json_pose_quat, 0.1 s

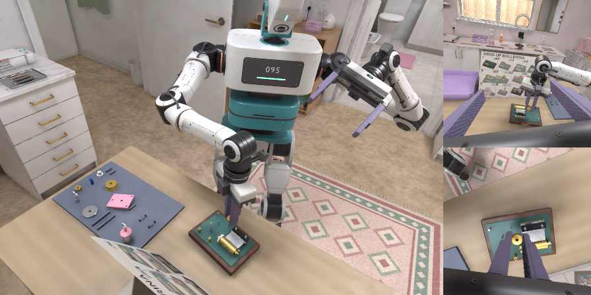R 569 -103 897, 0 0 -100, 86 51 0, 20. L 451 133 1192, 72 -63 -30, -56 -78 29, 128. Base. Camera 1086 -131 1562, -78 -2 -62, -7 100 6
{"right": {"position": [0.569, -0.103, 0.897], "rotation": [0.002, 0.493, 0.870, -0.001], "gripper": 0.020}, "left": {"position": [0.451, 0.133, 1.192], "rotation": [0.292, 0.789, -0.164, 0.515], "gripper": 0.128}, "base": [0.000, 0.000, 0.000]}

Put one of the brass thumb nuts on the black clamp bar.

{"right": {"position": [0.576, -0.087, 0.892], "rotation": [0.002, 0.470, 0.883, -0.001], "gripper": 0.014}, "left": {"position": [0.450, 0.132, 1.192]}}
